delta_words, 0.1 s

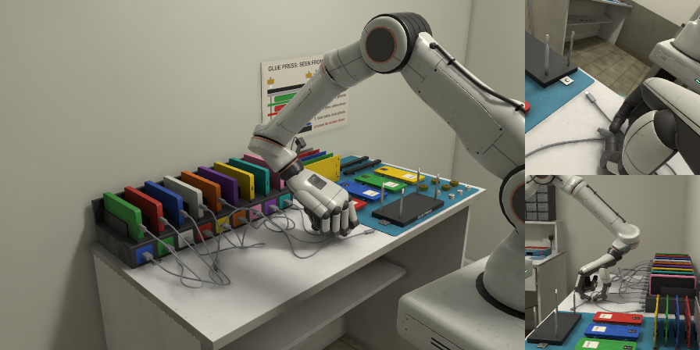R 171 567 1123, 16 98 14, 81 -5 -58, 0, tips 25 52 155, 26 78 156, 9 63 94, -14 59 84, -30 58 76. Base. Camera 572, -1 34 94, 100 2 0

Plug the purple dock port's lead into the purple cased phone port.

R down 1 tipaway 0t501503498i500498500m500500500r500500500l500500499 B500500500
